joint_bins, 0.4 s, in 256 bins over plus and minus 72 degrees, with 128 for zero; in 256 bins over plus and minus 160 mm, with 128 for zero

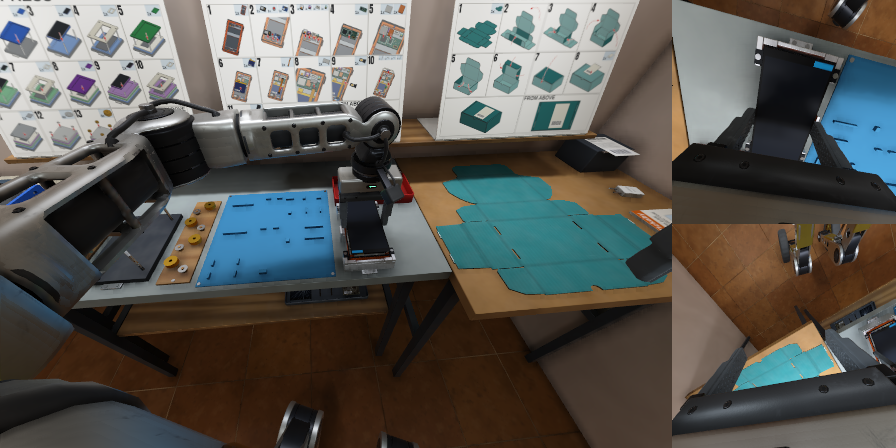R joints 122 69 -86 126 -60 109 -117, 295 -260 246, 0 0 -100, 0 100 0, 110. L joints 85 20 -87 82 -95 90 -98, 487 57 53, 1 0 -100, -34 94 0, 77. Torso joints 354. Base. Head 15 45. Camera 119 21 407, 68 18 -71, 26 -97 0

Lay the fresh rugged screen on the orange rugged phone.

128 128 128 128 128 128 128 255 128 127 127 127 127 128 128 168 128 128 128 128 128 128
